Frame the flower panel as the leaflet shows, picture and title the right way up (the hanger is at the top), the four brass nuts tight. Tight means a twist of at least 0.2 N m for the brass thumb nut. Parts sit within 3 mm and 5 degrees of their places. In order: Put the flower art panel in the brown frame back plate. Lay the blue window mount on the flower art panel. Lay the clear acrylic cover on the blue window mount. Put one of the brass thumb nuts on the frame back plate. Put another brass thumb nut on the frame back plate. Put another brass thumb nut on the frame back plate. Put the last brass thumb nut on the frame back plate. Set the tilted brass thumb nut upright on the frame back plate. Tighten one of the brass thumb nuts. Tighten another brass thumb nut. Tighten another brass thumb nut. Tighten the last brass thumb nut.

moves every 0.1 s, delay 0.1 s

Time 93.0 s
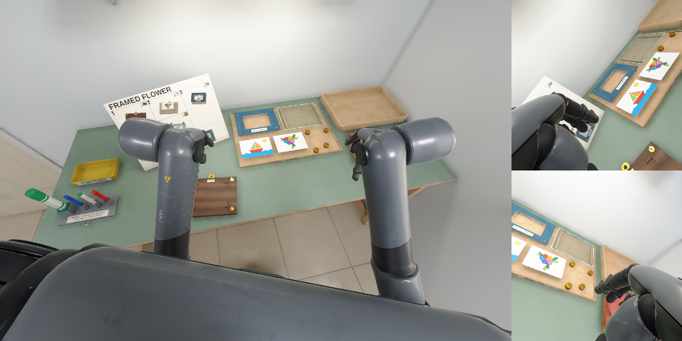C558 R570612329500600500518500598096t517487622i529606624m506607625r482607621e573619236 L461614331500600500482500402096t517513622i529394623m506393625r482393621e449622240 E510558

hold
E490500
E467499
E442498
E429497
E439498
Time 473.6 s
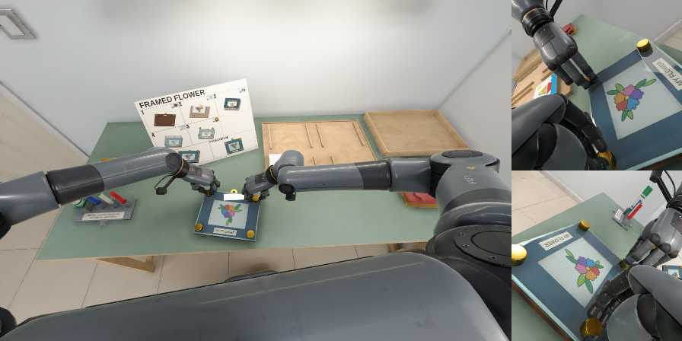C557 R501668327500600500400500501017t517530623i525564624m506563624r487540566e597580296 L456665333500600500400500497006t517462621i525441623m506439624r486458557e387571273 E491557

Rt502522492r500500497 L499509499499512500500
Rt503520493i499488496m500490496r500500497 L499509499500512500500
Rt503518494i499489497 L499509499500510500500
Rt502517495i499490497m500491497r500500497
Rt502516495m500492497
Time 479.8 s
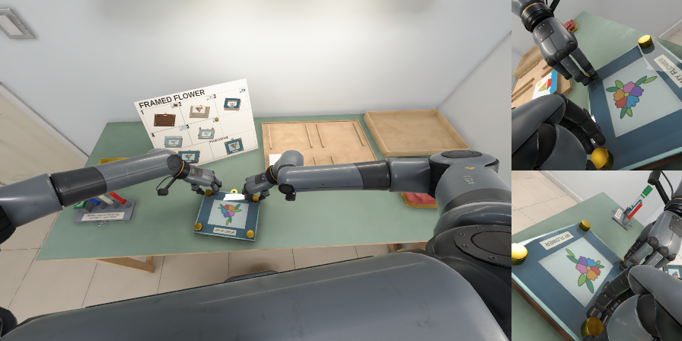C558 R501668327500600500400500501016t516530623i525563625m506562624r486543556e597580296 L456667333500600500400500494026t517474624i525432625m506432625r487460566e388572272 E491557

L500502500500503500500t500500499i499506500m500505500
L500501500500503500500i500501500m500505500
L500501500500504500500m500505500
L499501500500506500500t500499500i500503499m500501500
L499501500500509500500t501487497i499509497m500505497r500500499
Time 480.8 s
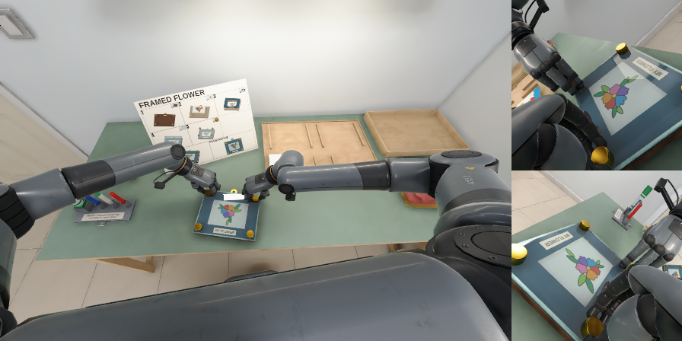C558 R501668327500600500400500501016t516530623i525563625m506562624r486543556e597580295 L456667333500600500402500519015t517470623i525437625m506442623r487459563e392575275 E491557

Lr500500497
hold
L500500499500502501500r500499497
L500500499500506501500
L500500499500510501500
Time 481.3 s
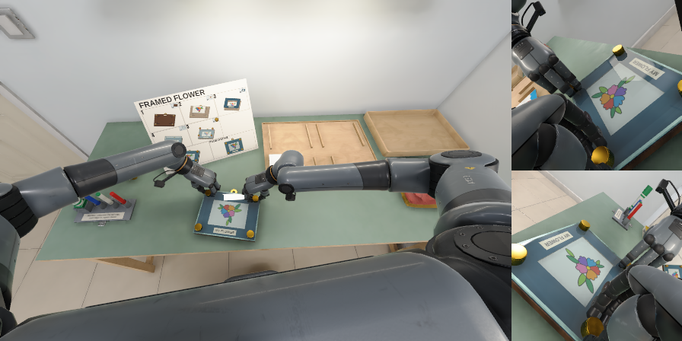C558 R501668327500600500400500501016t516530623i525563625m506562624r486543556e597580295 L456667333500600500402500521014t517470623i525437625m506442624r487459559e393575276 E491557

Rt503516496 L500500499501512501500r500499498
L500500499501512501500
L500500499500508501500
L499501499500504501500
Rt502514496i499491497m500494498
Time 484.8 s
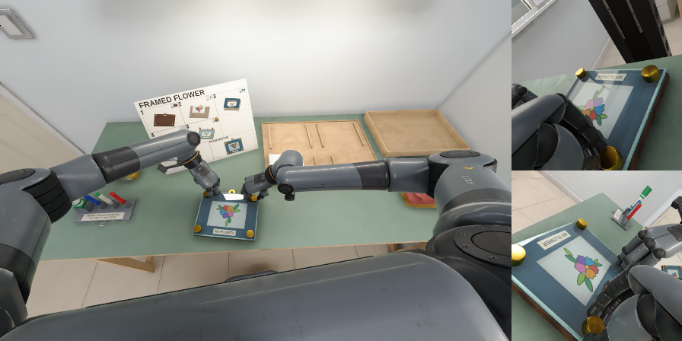C558 R500668327500600500400500501016t516533622i525566625m506564625r486543556e597580296 L458667332500600500424500565000t510455619i524444625m506446623r486457556e402577284 E491557

Lm500515493
hold
Rt502512497i499486496 Lt507482492i499515493m500516492
L493499502501498501500t505491496i499509496m500511494r500501502
Rt502512496m500489495 L490500503501496502500t502509503i500495500m500498498r500502506
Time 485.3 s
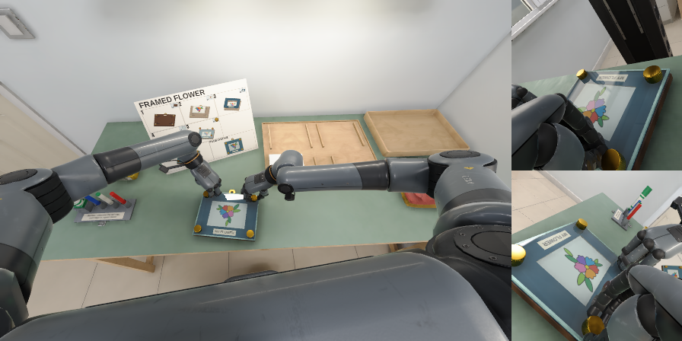C558 R500668327500600500400500501016t516532623i525565625m506564625r486543556e597580296 L459667332501600499424501565000t515450618i524448624m506445624r486457556e402577284 E491557

Rt502511497i499487496m500490496 L490500502501495502500t499525504i501487501m500487500r500501507
Rt502509497i499488496m500490496 L491499502500495501500t498530505i502480502m500487500r500502507
L492499501500495501500t499535506i501485502m500489501r500501505
Rt502508498i499486496m500489496 L492500501500495501500t500536506
Rt501511497m500489496 L498501499500496500500t505522502
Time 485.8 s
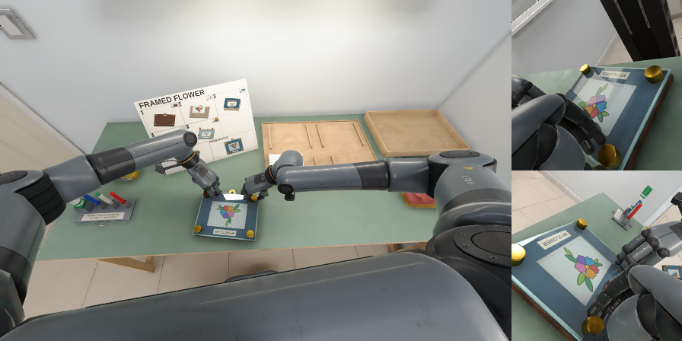C558 R501668327500600500400500501016t517532623i525565624m506563625r486543556e597580296 L456667333499600500419499558029t513476622i526429626m506431624r487460566e400576283 E491557

Rt502515495i499487496 Lt503500501i500500499
Ri499489496m500492496 Lt502491500i500501499
Rt501515496i499490497m500492497 Lt501489500
Rt501514496m500493497 Lt500494500
hold
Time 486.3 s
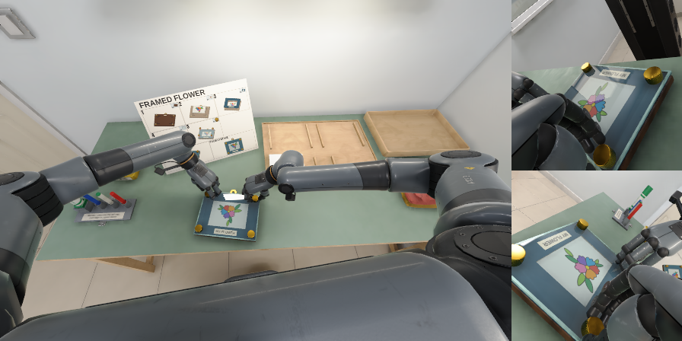C558 R501668327500600500400500501016t517531623i525564624m506562624r486543556e597580296 L456667333499600500417499556032t517479623i526429625m506430625r487460566e399576282 E491557

Rt501508498i500494498m500495498 Lt500505500i501494500m500494500
R501499500t500501500i500499500m500499500 Lt500511500i501489500m500489500
Rt500499500i500501500m500501500 Lt500515500i501486500m500485500
R500500500t500499500i500501500m500501500 Lt500511500i501490500
R500501500t500498500i500501500m500501500
R500500500t500497500i500502500m500502500
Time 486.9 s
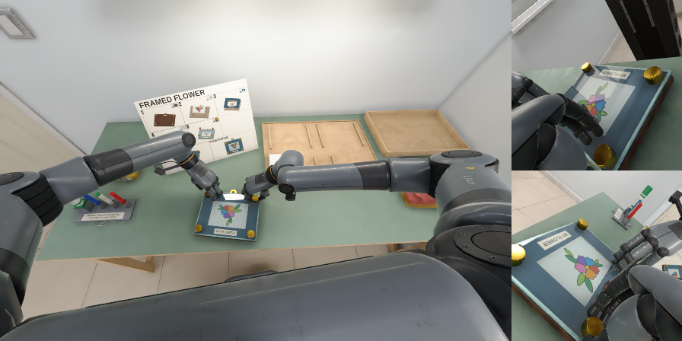C558 R501668327500600500400500501019t517529623i525566625m506564625r486543556e597580296 L456667333499600500417499556059t517491624i527416625m506415625r487460566e399576282 E491557

R500495499t500492500i501507500m500509499r500499503 L500495500
R501484499t500487500i501514499m500516499r500499505 L500484499
R503475496t500484500i502517499m500519499r500499505 L500475496
R505473491t500486500i501513500m500514500r500499505 L498473490
R509473485r500499505 L496473483e481481489
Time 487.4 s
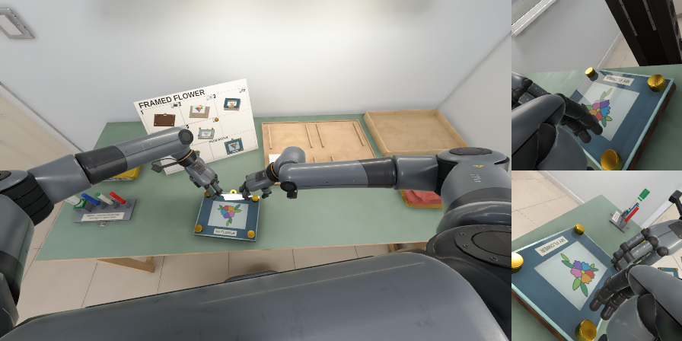C558 R502662326500600500400500501046t517517624i527579624m506580624r487542561e600577295 L456661332499600500417499556062t517493623i527414625m506414625r487460566e396573281 E491557

R513473479r500499505 L495473476
R515474476t500498500 L494474473
R515476476 L493475472
R513479478 L494478475
R510485484 L496485482
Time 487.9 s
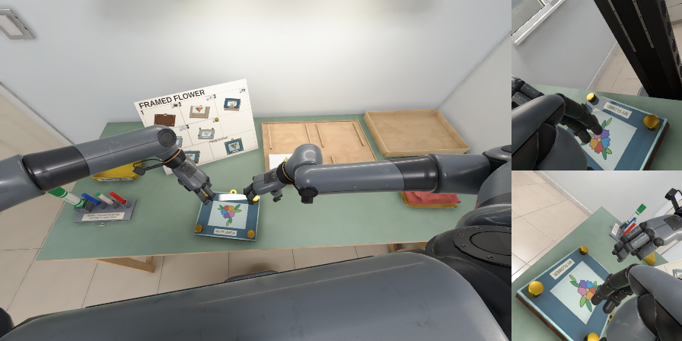C558 R508648316500600500400500501063t517507623i527586625m506587624r487540567e610567288 L453646320499600501417499556062t517493623i527414625m506413625r487460566e385563272 E491557

R506491491 L498491490
R502496497 L499496497
L499499500
R500500500
hold
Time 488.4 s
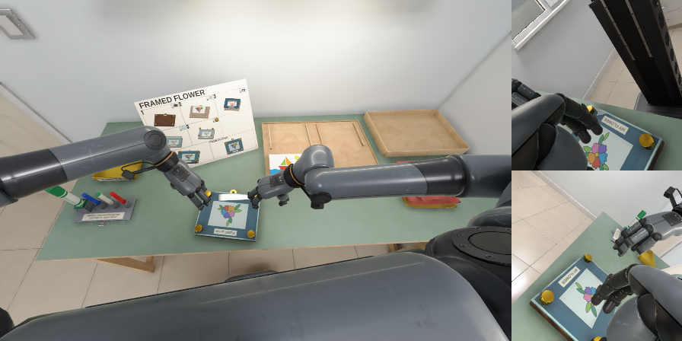C558 R511643311500600500400500501063t516507623i527586625m506587624r487540567e614563285 L451642314499600500417499556062t517493623i527414625m506413625r487460566e381560267 E491557

hold
hold
hold
R501500500
hold
R500500499
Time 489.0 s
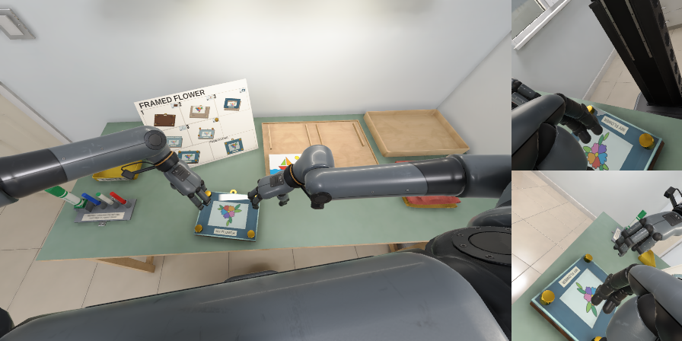C558 R511643311500600500400500501063t516507623i527586625m506587624r487540567e614563285 L451642314499600500417499556062t517493623i527414625m506413625r487460566e381560267 E491557

hold
hold
hold
hold
hold
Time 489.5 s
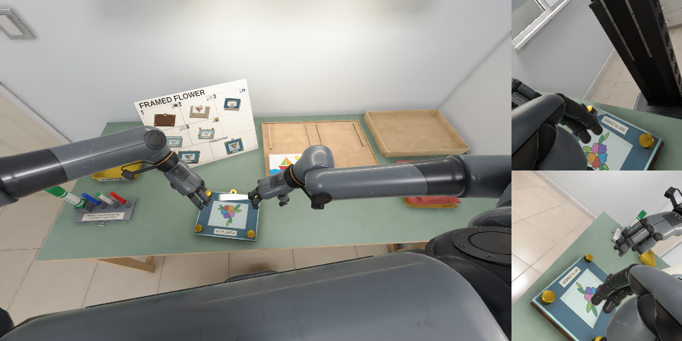C558 R511643311500600500400500501063t516507623i527586625m506587624r487540567e614563285 L451642314499600500417499556062t517493623i527414625m506413625r487460566e381560267 E491557

hold
hold
hold
hold
hold
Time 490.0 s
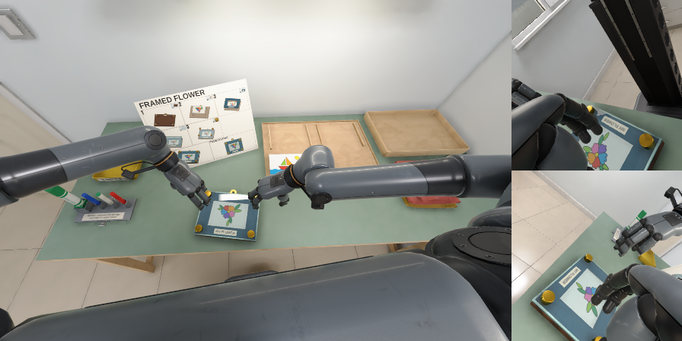C558 R511643311500600500400500501063t516507623i527586625m506587624r487540567e614563285 L451642314499600500417499556062t517493623i527414625m506413625r487460566e381560267 E491557

done
